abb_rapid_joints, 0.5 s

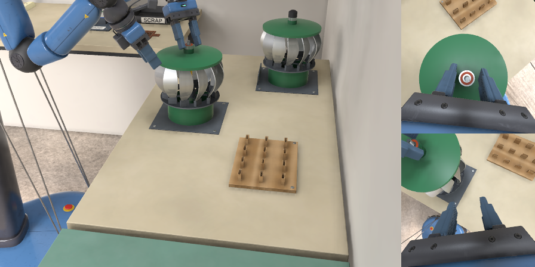R joints 21 9 123 22 -109 146, 512 -297 259, 46 21 -86, 42 -91 0, 46. L joints -28 36 78 16 -88 151, 618 -142 248, 24 -44 -87, -87 -49 1, 44. Torso joints 802. Base. Camera 604 -1564 750, 3 87 -50, 100 -4 -1
T_ROB_R: MoveAbsJ [21.3,9.4,123.3,22.5,-109.2,145.8], vmax, fine, tool0;
T_ROB_R: g_MoveTo 46.0;
T_ROB_L: MoveAbsJ [-28.2,36.4,77.5,16.0,-88.5,150.7], vmax, fine, tool0;
T_ROB_L: g_MoveTo 43.7;
Set_torso [802.4];
Set_base [0.0,0.0,0.0];

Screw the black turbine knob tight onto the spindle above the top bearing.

T_ROB_R: MoveAbsJ [21.3,9.2,123.4,22.5,-109.1,145.8], vmax, fine, tool0;
T_ROB_L: MoveAbsJ [-27.7,36.4,80.7,16.1,-91.6,151.1], vmax, fine, tool0;
Set_base [-0.2,0.1,0.0];
